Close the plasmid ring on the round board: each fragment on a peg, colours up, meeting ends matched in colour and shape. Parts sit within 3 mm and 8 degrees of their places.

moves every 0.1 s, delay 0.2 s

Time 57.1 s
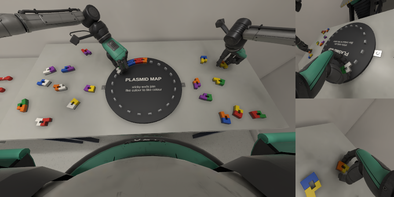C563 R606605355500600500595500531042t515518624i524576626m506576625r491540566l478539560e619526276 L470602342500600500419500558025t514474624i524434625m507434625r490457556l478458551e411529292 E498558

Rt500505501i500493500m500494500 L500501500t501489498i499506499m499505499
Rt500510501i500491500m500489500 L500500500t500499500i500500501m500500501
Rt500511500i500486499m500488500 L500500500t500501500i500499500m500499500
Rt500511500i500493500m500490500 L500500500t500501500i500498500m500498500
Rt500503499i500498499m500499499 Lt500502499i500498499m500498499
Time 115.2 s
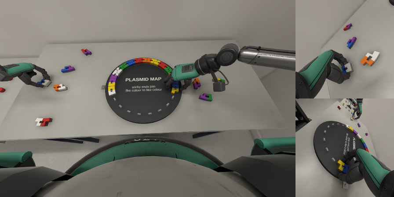C563 R536603314500600500401500517041t515519624i524575625m507575625r490540565l479539560e625530266 L378604324500600500483500401025t515473624i523434625m506433625r490459557l479460552e376528221 E498558

R510472500 L506472498501507500500r500498499l500499499
R520474501 L513474496500516500500
R533479502 L523477494500528500500
R541484502 L530480493500538500500
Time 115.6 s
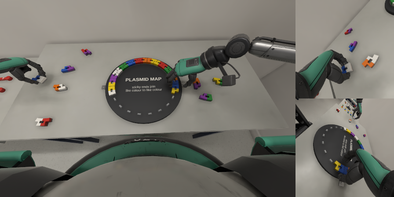C563 R540593314500600500402500517047t515516624i524578625m507577625r490540566l479539560e628528260 L380595323500600500473500404025t515473624i523434625m506433625r490458556l478459551e376528219 E498558

R536488502 L534488492500543500500
R524491501 L535495492500544500500
R511495501 L535500491499544499500
R504498501 L534501491499544499500
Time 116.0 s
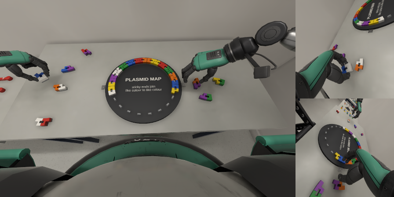C563 R554587314499600500402499517047t515516624i524578625m507577625r490540566l479539560e631528250 L393589320499600501425500434025t515473624i523434625m506433625r490458556l478459551e375528224 E498558

L535501491499545500500
L535500491500545500500
L535499491499544500500
L535500490499544500500e505497537
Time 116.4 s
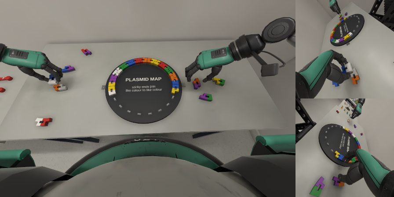C564 R555587315500600500401500517047t515516624i524578625m507577625r490540566l479539560e631527249 L408589316500600501400500491025t515473624i523434625m506433625r490458556l478459551e376528236 E498558

L535500491499544500500e508495538
L534499491500544500500
L535500491499544500500
L535501491499544500500
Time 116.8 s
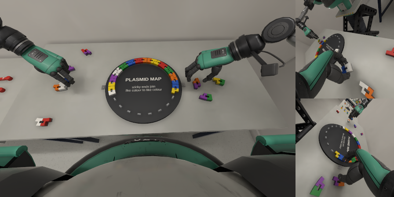C563 R555587315500600500401500517047t515516624i524578625m507577625r490540566l479539560e631527249 L422589313500600501414499552025t515473624i523434625m506433625r490458556l478459551e378527251 E498558

L535500491500544500500e516497536
L534500491500544500500e519496536
L534499491500543500500e521496535
L535499491499543500500e524497535
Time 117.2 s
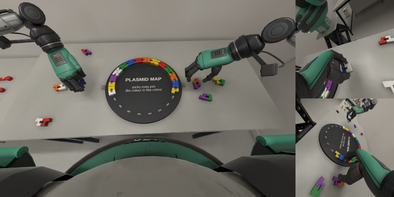C564 R555587315500600500401500517047t515516624i524578625m507577625r490540566l479539560e631527249 L436590309500600501462499592025t515473624i523434625m506433625r490458556l478459551e385526266 E498558

L534500491499544500500e526498534
L534500491500544500500e529497533
L535500491500543500500e531493531
L535499491500543500500e535484530
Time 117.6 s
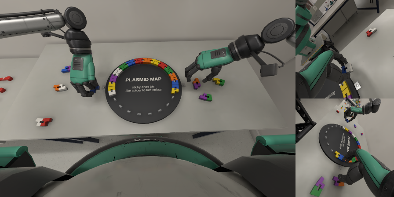C564 R555587315500600500401500517047t515516624i524578625m507577625r490540566l479539560e631527249 L450590305500600500524500597025t515473624i523434625m506433625r490458556l478459551e396525280 E498558

L533502491500541500500e537479527
L530507491500538500500e536485523
L522510494500529500500e527495516
L514512496500519500500e517501510
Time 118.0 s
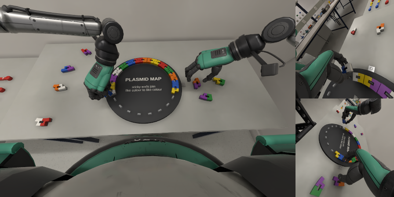C564 R555587314500600500401500517047t515516624i524578625m507577625r490540566l479539560e631527249 L464591301500600500574500567025t515473624i523434625m506433625r490458556l478459551e410518292 E498558

L506511498
L502509499500502500500
L500506500
L500504500
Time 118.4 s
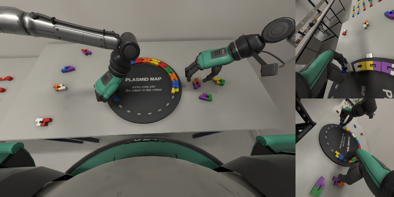C563 R555587315500600500401500517047t515516624i524578625m507577625r490540566l479539560e631527249 L468595300500600500584500554025t515473624i523434625m506433625r490458556l478459551e416519295 E498558

L500502500
hold
hold
hold
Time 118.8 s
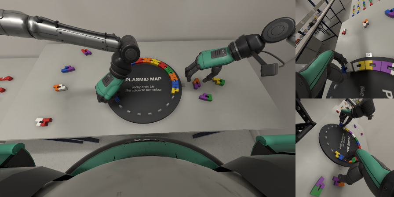C563 R555587315500600500401500517047t515516624i524578625m507577625r490540566l479539560e631527249 L468597300500600500584500554025t515473624i523434625m506433625r490458556l478459551e416520295 E498558

hold
L500500500
L500502500
L500503499
L500505499
L499505500
L499506500
L500505500
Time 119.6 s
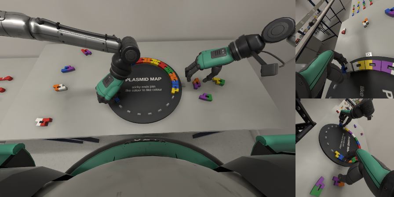C563 R555587315500600500401500517047t515516624i524578625m507577625r490540566l479539560e631527249 L468598300500600500584500554025t515473624i523434625m506433625r490458556l478459551e416521295 E498558

L500506500
L500505501
L500506500
L500506500
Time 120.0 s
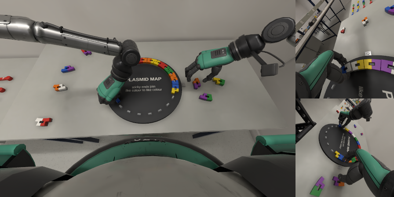C563 R555587315500600500401500517047t515516624i524578625m507577625r490540566l479539560e631527249 L468601300500600500584500554025t515473624i523434625m506433625r490458556l478459551e416522295 E498558

L499506500
L499504500t502478493i499512497r500499500
L500504500
L500500500
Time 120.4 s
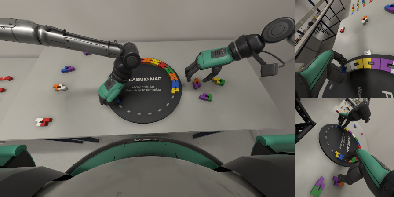C563 R555587315500600500402500517047t515516624i524578625m507577625r490540566l479539560e631527249 L468602301500600500584500554025t514473624i523434625m506434624r490458556l478459551e416523296 E498558

hold
hold
hold
hold
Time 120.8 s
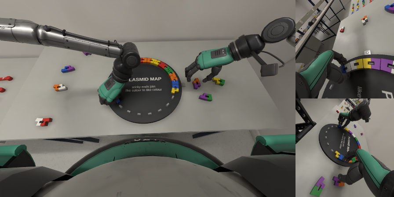C563 R555587315500600500401500517047t515516624i524578625m507577625r490540566l479539560e631527249 L468602301500600500584500554025t514473624i524434626m506433625r490457556l478459551e416523295 E498558

hold
Lt501486496i499507498m499506498
L500500500t500498500i500501500m500501500
Lt500501500i500499500m500499500
Lt500501500i500498500m500498500
L500500500t500501500i500498500m500498500
Lt500502500i500498500m500498500
Lt500503500i500497500m500497500
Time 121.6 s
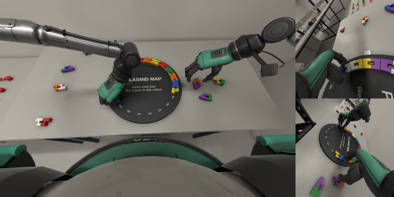C564 R555587315500600500401500517047t515516624i524578625m507577625r490540566l479539560e631527249 L468602301500600500584500554031t514476624i524431626m506430625r490457556l478459551e416523295 E498558

Li500498500m500499500
Li500498500r500502503l500500503
Lt501500500l500501503
Lt501503500i500497500m500497500r500502507l501502506
Lr500500504l500501503
Lr500501503
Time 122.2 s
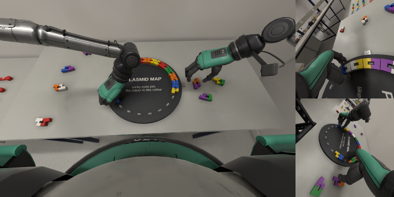C563 R555587315500600500401500517047t515516624i524578625m507577625r490540566l479539560e631527249 L468602301500600500584500554035t515478624i524428626m506429625r490459560l478460554e417523295 E498558

Lr500500502l500500502
Lm500499500
Lr500500502
Lr500500502l500500502
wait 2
L500488500t500504500i499496500m500497500
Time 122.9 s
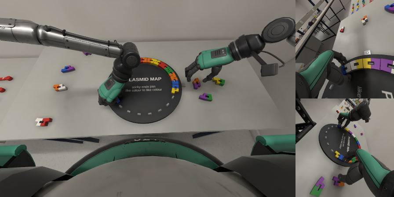C563 R555587315500600500401500517047t515516624i524578625m507577625r490540566l479539560e631527249 L468602301500600500584500554040t515481624i524426626m506425625r490459565l478460559e416523295 E498558

L500476500l501501501
L500469500t500503500e496477496
L500471499e499472496
L500481500m500499500e500480497
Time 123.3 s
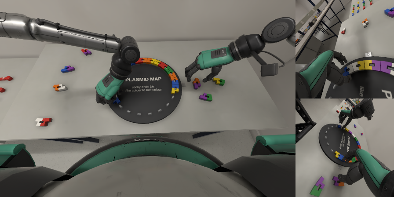C564 R555587315500600500401500517047t515516624i524578625m507577625r490540566l479539560e631527249 L468594301500600500584500554047t515484624i523423626m506423625r490459565l479461560e415519294 E498558

hold
hold
hold
hold
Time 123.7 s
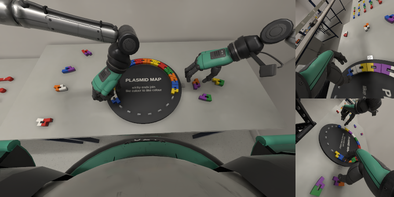C563 R555588315500600500402500517047t515516624i524578625m507577625r490540566l479539560e631528249 L468590301500600500584500554047t515484624i523422626m506422625r490459566l479461560e416514294 E498558

B496504495
B490510487
B482518477
B476525469
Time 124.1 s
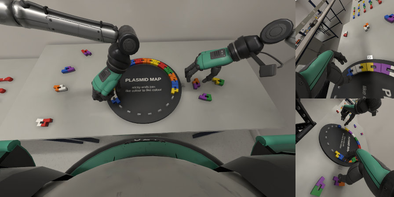C564 R555588314500600500402500517047t515516624i524578625m507577625r490540566l479539560e630527248 L467590301500600500584501554047t515484624i523422626m506422625r490459566l479461560e415514293 E498558

B470531461
B466536456
B463539452
B463540450
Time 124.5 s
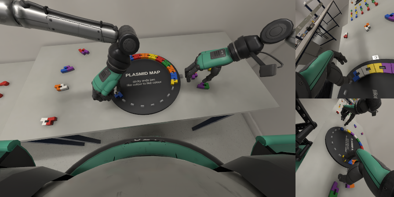C563 R555588315500600500401500517047t515516624i524578625m507577625r490540566l479539560e631528249 L468590301500600500584500554047t515484624i523422626m506422625r490459566l479461560e415515294 E498558

B463540450
B465538452
B467535457
B472529463
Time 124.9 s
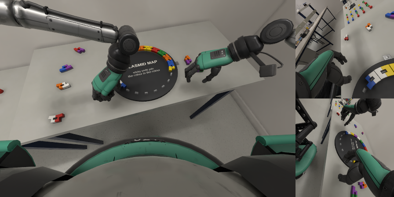C563 R555588315500600500401500517047t515516624i524578625m507577625r490540566l479539560e631528250 L468590301500600500584500554047t515484624i523422626m506422625r490459566l479461560e416515294 E498558

L501500501 B478523471
B485516479
B491509489
hold
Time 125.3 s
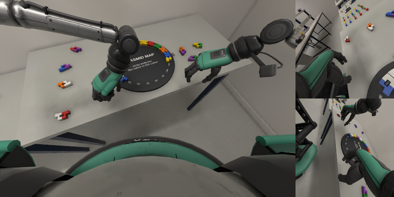C563 R555587315500600500401500517047t515516624i524578625m507577625r490540566l479539560e631528250 L468590301500600500584500554047t515484624i523422626m506422625r490459566l479461560e416515295 E498558

hold
hold
hold
hold
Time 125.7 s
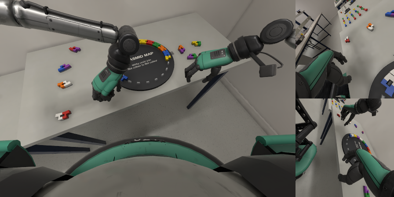C563 R555588315500600500402500517047t515516624i524578625m507577625r490540566l479539560e631528249 L468590301500600500584500554047t515484624i523422626m506422625r490459566l479461560e415514294 E498558

hold
hold
hold
R501501507500507500500 L498499502500493500500
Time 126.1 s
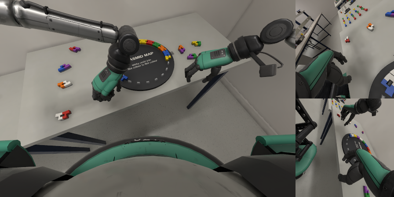C563 R555588315500600500401500517047t515516624i524578625m507577625r490540566l479539560e631528249 L468590301500600500584500554047t515484624i523422626m506422625r490459566l479461560e416515294 E498558

R501502515500515500500 L495499504500484500500
R501504526500526500500 L490500506500472500500
R500505534500535500500 L487500509500463500500e479505489
R501504539500541500500 L485500510500458500500e477502486
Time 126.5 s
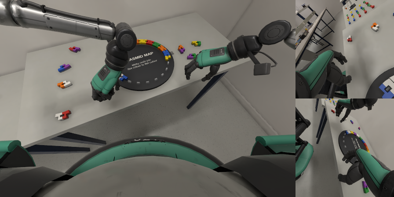C563 R555589321500600500407500537047t515516624i524578625m507577625r490540566l479539560e630528250 L466590302500600500571500571047t515484624i523422626m506422625r490459566l479461560e413516293 E498558

R501503540500542500500 L484500511500457500500e476502484
R501501540501542500500 L484499511500457500500
R501500540501542500500 L484500510500457500500
R501498541501542500500 L484500511500457499500e473506477
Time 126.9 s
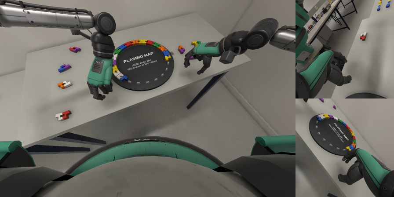C563 R556591336500600499442501582047t515516624i524578625m507577625r490540566l479539560e628528258 L459590307499600500517500598047t515484624i523422626m506422625r490459566l479461560e403518286 E498558

R502499541501542500500e481498539 L484500511501457500500e474502475
R502500541501542500500 L483500511501457500500e475503473
R502498541501543500500 L483499511500457500500e475503470
R501501540500543499500 L483501511500457499500e477506470
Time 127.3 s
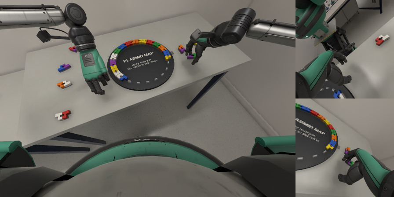C563 R556590353499600499497501600047t515516624i524578625m507577625r490540566l479539560e621527273 L453590311499600500457500590047t515484624i523422626m506422625r490459566l479461560e393519276 E498558

R501501541500542499500 L483499512500457500500e478503467
R501506541500542499500 L482500512500457500500
R502509540500542500500 L482499512501457500500
R502514537500541499500 L482501512501457500500
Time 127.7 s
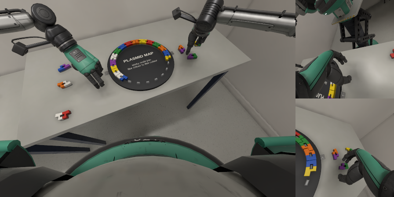C563 R557592370499600500554501584047t515516624i524578625m507577625r490540566l479539560e606528291 L446590316500600499412500548047t515484624i523422626m506422625r490459566l479461560e384521263 E498558

R501513535500537499500 L482499513500457500500
R500513526500528499500 L481500513500457500500
R501512516500518500500 L480500513500457500500
R501511507500509500500 L480499513500457500500
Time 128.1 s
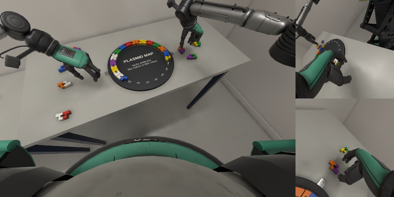C563 R557597384500600499588501547047t515516624i524578625m507577625r490540566l479539560e584534303 L438591322500600499401500488047t515484624i523422626m506422625r490459566l479461560e378524249 E498558

R501508502 L480499513500457500500
L479499514501456500500
L478499515501456500500
R500500500 L477499516500457500500
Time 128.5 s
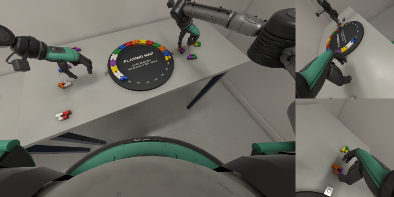C563 R557601386500600499592501540047t515516624i524578625m507577625r490540566l479539560e579536305 L429591328500600500426500433047t515484624i523422626m506422625r490459566l479461560e376527238 E498558

L476500517499457501500
L474501519500456501500
L472501520500456501500
L468504522500456501500e502494521
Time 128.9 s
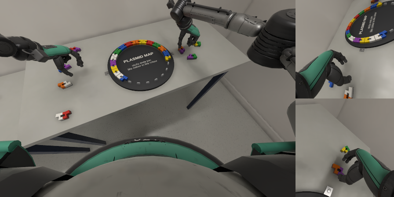C563 R557601386500600500592500540047t515516624i524578625m507577625r490540566l479539560e579536305 L419591335500600499479500402047t515484624i523422626m506422625r490459566l479461560e376527236 E498558

L465509524500456501500e504492529
Re500497501 L460512528500458501500e507490534
L457514529500463501500e510491538
L464512524500474502500e509494529
